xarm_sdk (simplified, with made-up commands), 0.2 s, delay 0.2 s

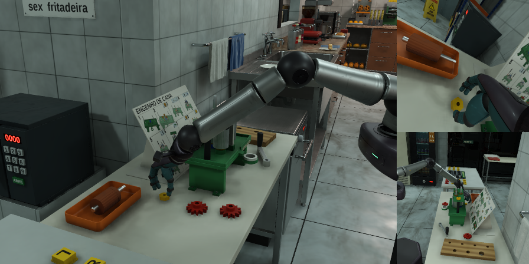R 773 -14 780, 0 0 -100, 74 -67 0, 46, tips 15 16 124, 23 77 125, 6 77 125, -10 40 66, -21 39 60. Base. Camera 612 1075 1380, 4 -94 -34, -100 -5 1
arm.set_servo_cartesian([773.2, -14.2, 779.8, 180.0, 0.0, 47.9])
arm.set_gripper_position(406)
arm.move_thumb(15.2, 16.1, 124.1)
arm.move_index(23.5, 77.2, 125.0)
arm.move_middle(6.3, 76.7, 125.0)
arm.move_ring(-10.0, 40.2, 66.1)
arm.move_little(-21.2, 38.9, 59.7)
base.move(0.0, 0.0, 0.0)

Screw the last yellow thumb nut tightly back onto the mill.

arm.set_servo_cartesian([768.0, -13.4, 758.7, 180.0, 0.1, 46.3])
arm.set_gripper_position(297)
arm.move_thumb(15.2, 21.9, 124.1)
arm.move_index(23.5, 71.6, 125.0)
arm.move_middle(6.3, 68.7, 125.0)
arm.move_ring(-10.1, 40.3, 65.8)
arm.move_little(-20.9, 38.8, 59.7)
base.move(-0.2, 0.0, 0.0)
